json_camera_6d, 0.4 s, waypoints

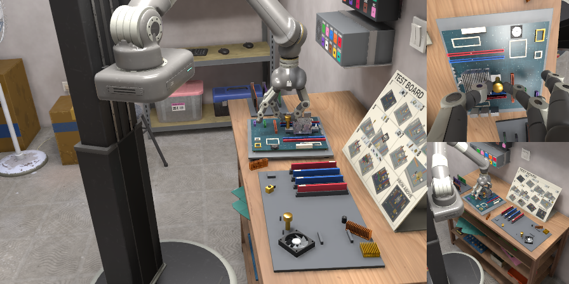R 253 -91 1513, 6 89 46, -98 -4 19, 16, tips 0 -21 175, 30 94 176, 0 18 178, -30 95 176. Base. Camera 717, -7 -89 -46
{"arm": {"position": [0.253, -0.091, 1.513], "rotation": [-0.189, 0.463, -0.866, -0.980, -0.039, 0.193], "gripper": 0.016, "thumb": [0.000, -0.021, 0.175], "index": [0.030, 0.094, 0.176], "middle": [0.000, 0.018, 0.178], "ring": [-0.030, 0.095, 0.176]}, "base": [0.000, 0.000, 0.000]}

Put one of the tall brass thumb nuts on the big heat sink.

{"arm": {"position": [0.253, -0.094, 1.512], "rotation": [-0.100, 0.465, -0.879, -0.994, 0.000, 0.113], "gripper": 0.017, "thumb": [0.000, -0.023, 0.175], "index": [0.030, 0.094, 0.176], "middle": [0.000, 0.020, 0.178], "ring": [-0.030, 0.095, 0.176]}, "base": [0.000, 0.000, 0.000]}
